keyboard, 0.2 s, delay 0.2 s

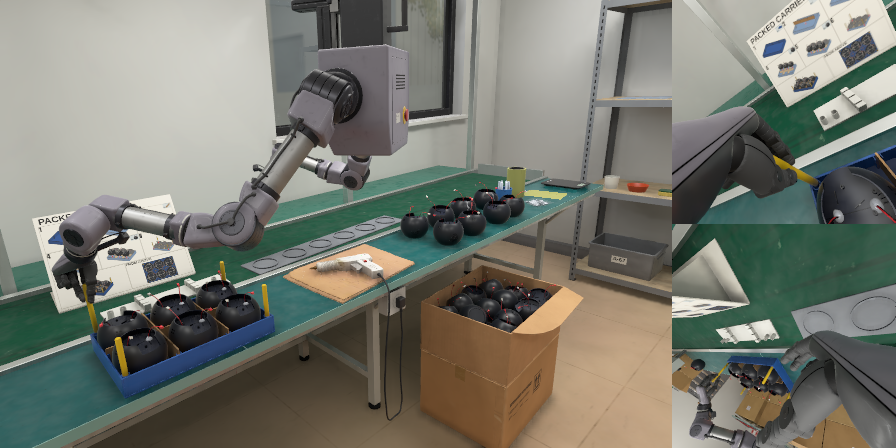R -309 357 1559, -26 -18 -95, -6 98 -17, 88, tips 15 -5 124, 25 98 125, 5 98 126, -15 98 122, -38 95 107. L -615 453 971, -2 100 1, 78 2 -63, 4, tips 15 -34 125, 21 -54 126, 5 -53 125, -12 -43 56, -28 -40 51. Base. Camera 605, -1 29 96, 100 4 0

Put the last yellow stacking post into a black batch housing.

L> f6 x4
